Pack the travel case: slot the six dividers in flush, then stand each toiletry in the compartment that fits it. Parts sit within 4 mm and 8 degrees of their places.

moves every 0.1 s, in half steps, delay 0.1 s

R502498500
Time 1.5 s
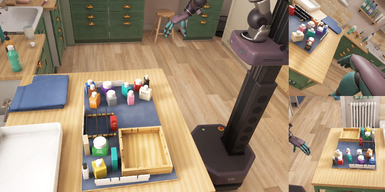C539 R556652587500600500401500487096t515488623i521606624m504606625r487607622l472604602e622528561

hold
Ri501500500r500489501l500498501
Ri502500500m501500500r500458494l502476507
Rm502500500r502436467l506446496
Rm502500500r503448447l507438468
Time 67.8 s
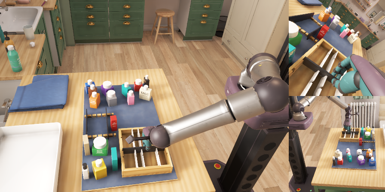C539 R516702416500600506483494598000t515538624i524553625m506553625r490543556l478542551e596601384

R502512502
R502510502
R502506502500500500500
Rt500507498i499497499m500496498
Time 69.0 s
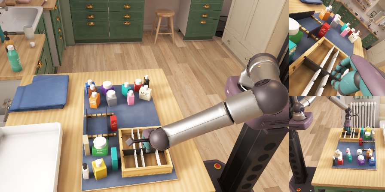C539 R516704416500600506483494598007t514535624i524557625m506558625r490542557l478541552e596602384

R500496502i500501501r500499506l500500504
R502488502r500500504l500499503
R500476502i500501500r500501503l500500502
R499452504500498500500r500500502
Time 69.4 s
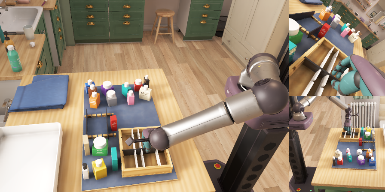C539 R516703416500600506483494598009t515535624i524559626m506559625r490541563l478540557e596602384

R493432507500494500500r500500502l500500502
R481424513500486500500
R467430520500478500500t500498500i500501500m500501500r500500501l501500501
R449450529500466500500l501500501
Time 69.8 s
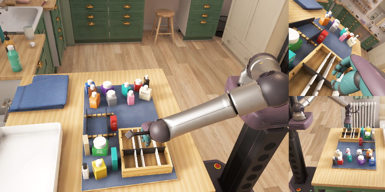C539 R514694417499600506479494598010t515535624i524560625m506559625r490541565l478539559e597596385

R434468536500456500500
R425484540500450500500
R421492539500448502500
R420496541500448502500
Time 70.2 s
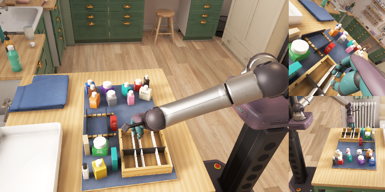C539 R504689422499600506457494590012t514533624i524560625m506560625r490540566l479539560e594591388

R420498541500446502500
R420498543500446502500
R420498543498446502500
R420498543498446502500
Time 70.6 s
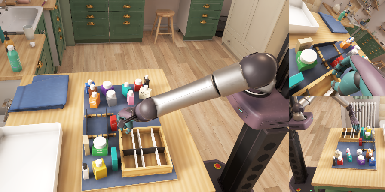C539 R489689429497600505430494572012t514533624i524560625m506560625r490540566l479539560e583587397

R418498541498446500500
R418498541498446500500
R418498541500446502500
R418498543500446502500
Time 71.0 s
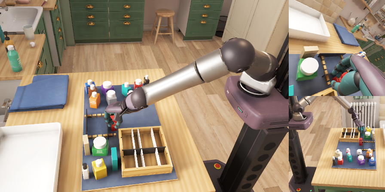C539 R478689434497600503414496551012t514533624i524560625m506560625r490540566l479539560e574583407

R418498543498446502500
R418496543498446502500
R418496543498446502500
R418494543498446502500
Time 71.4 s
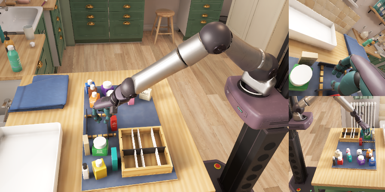C539 R463689441496600502402496520012t514533624i524560625m506560625r490540566l479539560e559580433

R418494541498448502500
R422492542498450502500
R429492539498456502500
R445492532498466502500
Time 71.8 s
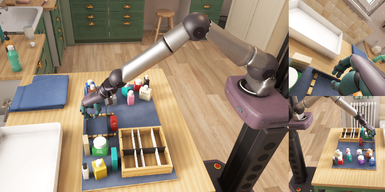C539 R452689446496600501400496496012t514533624i524560625m506560625r490540566l479539560e552583454

R462494525498476502500
R481496515
hold
hold
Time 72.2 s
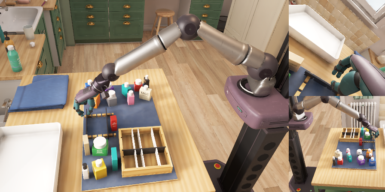C539 R446688449496600500402496483012t514533624i524560625m506560625r490540566l479539560e549591471

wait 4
R502498498
hold
hold
R502524498
